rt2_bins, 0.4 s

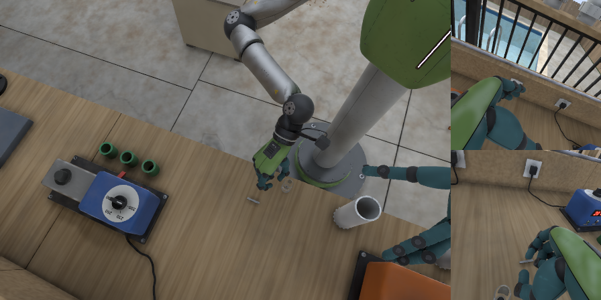R 542 37 94, 11 38 -92, 99 -9 8, 9, tips 17 30 106, 18 64 108, 6 44 74, -10 40 66, -22 40 59. L 540 205 445, 68 -49 -55, -56 -83 5, 96, tips 15 12 123, 21 -106 124, 4 -106 125, -13 -107 122, -28 -104 102. Camera 730 134 855, -18 -32 -93, -78 62 -7

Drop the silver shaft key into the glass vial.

0 159 112 118 122 133 183 230 128 128 128 128 128 128 128 128 128 128 128 128 128 128 128 128 128 128 128 128 128 0 128 128 128 128 128 128 128 128 128 128 128 128 128 128 128
